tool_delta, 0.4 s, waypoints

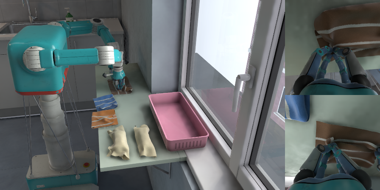R -159 738 1502, -2 100 8, 34 -7 94, 0, tips 0 -4 123, 4 0 127, 0 7 127, -10 0 127. L -198 739 1655, 0 100 -8, 82 -5 -58, 2, tips 0 9 124, 8 0 123, 0 -7 123, -9 0 123. Base. Camera 768, 0 47 88, 100 1 0

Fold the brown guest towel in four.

R502498502500500500500t500521483i460500466m500463467r537500466 L498497501500500500498t500478483i471500474m500530473r530500474 B500500500
